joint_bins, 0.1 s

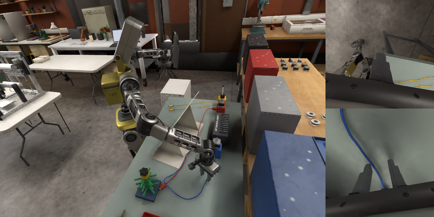R joints 85 85 -112 64 102 -66 -46, 331 -638 905, 0 0 -100, -40 92 0, 34. L joints 87 74 -81 116 92 -96 -82, 379 329 1062, 0 1 -100, 84 -55 0, 0. Torso joints 485. Base. Camera 73 -1121 1719, 13 81 -57, 97 -23 -10

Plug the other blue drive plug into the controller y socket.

132 125 132 126 125 121 132 78 128 128 128 128 128 128 128 0 128 128 128 128
